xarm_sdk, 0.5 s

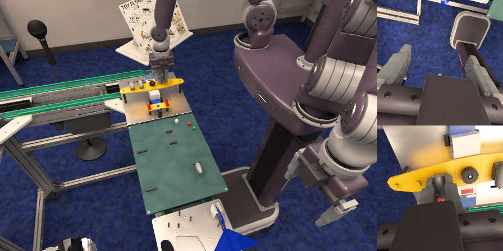R 381 -310 1028, 0 0 -100, 100 0 0, 18. L 252 398 1234, 0 0 -100, 0 -100 0, 94. Base. Camera 563 522 1685, -23 -62 -75, -95 32 3
right.set_servo_cartesian([381.2, -309.9, 1028.1, 179.8, 0.1, 89.8])
right.set_gripper_position(160)
left.set_servo_cartesian([251.8, 398.4, 1234.5, 180.0, 0.1, 0.0])
left.set_gripper_position(850)
base.move(0.0, 0.0, 0.0)

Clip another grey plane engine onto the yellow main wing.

right.set_servo_cartesian([380.7, -309.2, 1020.4, 179.7, 0.1, 89.7])
right.set_gripper_position(132)
left.set_servo_cartesian([251.7, 398.7, 1234.4, 180.0, 0.1, 0.0])
base.move(0.1, 0.2, 0.0)
